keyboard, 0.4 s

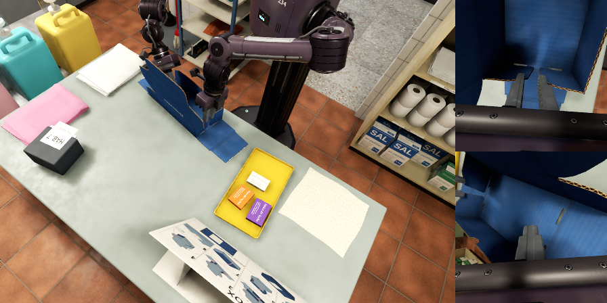R -137 836 799, 36 74 -57, -83 54 17, 0. L 4 815 651, -9 99 -9, 70 13 70, 19. Base. Camera 1749, 8 85 53, 100 -9 0

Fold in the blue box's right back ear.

R> a68 f7 w45 k1 e20 l17 L> z3
